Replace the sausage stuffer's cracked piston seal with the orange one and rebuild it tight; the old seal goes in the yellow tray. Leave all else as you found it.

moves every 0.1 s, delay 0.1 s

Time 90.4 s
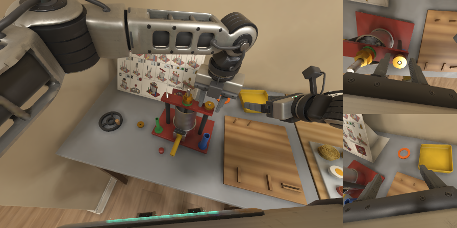C555 R574590329477566571595500531090e629526238 L529586318500600500586500450044e459524301 E496554

L500500500500560501500
L500500500500560501500
L500500500500561500500
L500500500500561500500
L500500500500560500500
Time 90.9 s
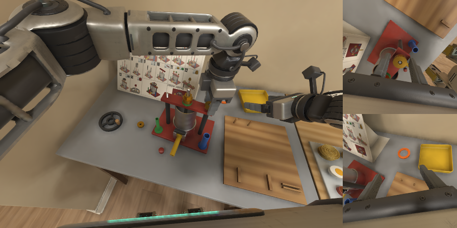C555 R574590329476566571595500531090e629526238 L529586318500600500492500400044e459525301 E496554

L500500500500560501500
L500500500500560501500
L500500500500561500500
L500500500500561500500
L500500500500560501500
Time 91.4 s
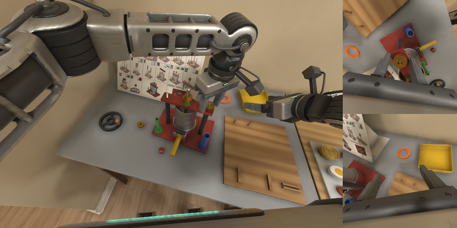C555 R574590329476566571595500531090e629526238 L529586318500600501407501463044e459526301 E496554

L500500500500560501500
L500500500500560501500
L500500500500560501500
L500500500500557500460
L500500500499536500460
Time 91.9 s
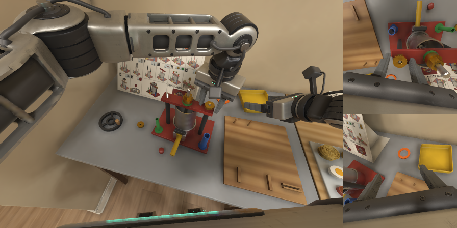C555 R574590329476566571595500531090e629526238 L529586318500600501432500574028e458526301 E496554

L500500500500513500472
L500500500500502500500
L500500500500496500500
L500500500500475500500
L500500500500453500500
